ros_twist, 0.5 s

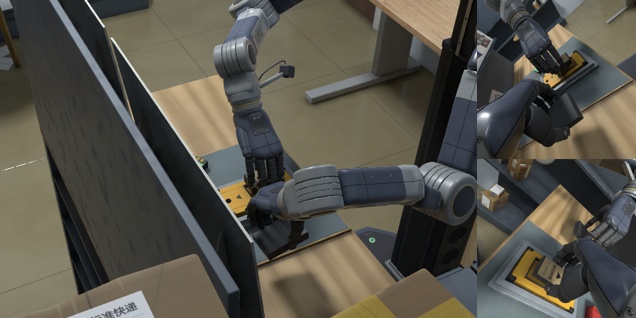R 461 45 81, 1 0 -100, 1 100 0, 39, tips 16 21 124, 20 74 125, 4 74 125, -12 74 122, -28 69 109. L 514 206 100, -1 0 -100, 1 100 0, 51, tips 16 -14 124, 22 -80 126, 5 -80 126, -13 -75 122, -28 -75 109. Base. Camera 977 917 1020, -35 -66 -66, -89 45 1

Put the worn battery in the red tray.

right_twist: {linear: {x: 0.183, y: -0.044, z: 0.024}, angular: {x: 0.02, y: 0.02, z: -1.12}}
right_gripper: {position: 0.024}
right_thumb: {thumb_x: -0.003, thumb_y: -0.002, thumb_z: 0.001}
right_index: {index_x: 0.000, index_y: 0.000, index_z: 0.000}
right_middle: {middle_x: 0.000, middle_y: 0.000, middle_z: 0.000}
right_ring: {ring_x: 0.000, ring_y: 0.000, ring_z: 0.000}
right_little: {little_x: 0.000, little_y: 0.000, little_z: 0.000}
left_twist: {linear: {x: 0.000, y: 0.000, z: 0.000}, angular: {x: 0.00, y: 0.00, z: 0.00}}
left_gripper: {position: 0.036}
left_thumb: {thumb_x: 0.000, thumb_y: 0.000, thumb_z: 0.000}
left_index: {index_x: 0.000, index_y: 0.000, index_z: 0.000}
left_middle: {middle_x: 0.000, middle_y: 0.000, middle_z: 0.000}
left_ring: {ring_x: 0.000, ring_y: 0.000, ring_z: 0.000}
left_little: {little_x: 0.000, little_y: 0.000, little_z: 0.000}
cmd_vel: {linear: {x: 0.000, y: 0.000}, angular: {z: 0.000}}
